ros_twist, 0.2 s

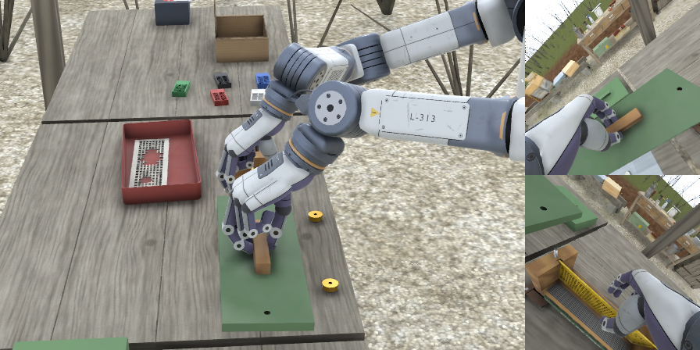R 613 3 140, -8 5 -100, 98 16 -7, 44, tips 15 17 125, 23 76 125, 6 76 125, -10 40 66, -21 39 60. L 619 328 231, 0 0 -100, -100 2 0, 14, tips 16 -34 125, 22 -64 124, 4 -64 124, -10 -40 66, -21 -39 59. Base. Camera 679 1349 850, -5 -89 -45, -100 7 -1

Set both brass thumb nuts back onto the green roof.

right_twist: {linear: {x: 0.004, y: -0.083, z: 0.099}, angular: {x: -0.01, y: -0.02, z: -0.06}}
right_gripper: {position: 0.044}
right_thumb: {thumb_x: 0.000, thumb_y: 0.000, thumb_z: 0.000}
right_index: {index_x: 0.000, index_y: 0.000, index_z: 0.000}
right_middle: {middle_x: 0.000, middle_y: 0.000, middle_z: 0.000}
right_ring: {ring_x: 0.000, ring_y: 0.000, ring_z: 0.000}
right_little: {little_x: 0.000, little_y: 0.000, little_z: 0.000}
left_twist: {linear: {x: -0.007, y: -0.182, z: 0.008}, angular: {x: 0.00, y: 0.00, z: 0.00}}
left_gripper: {position: 0.000}
left_thumb: {thumb_x: 0.000, thumb_y: 0.000, thumb_z: 0.000}
left_index: {index_x: 0.000, index_y: 0.000, index_z: 0.000}
left_middle: {middle_x: 0.000, middle_y: 0.000, middle_z: 0.000}
left_ring: {ring_x: 0.000, ring_y: 0.000, ring_z: 0.000}
left_little: {little_x: 0.000, little_y: 0.000, little_z: 0.000}
cmd_vel: {linear: {x: 0.000, y: 0.000}, angular: {z: 0.00}}
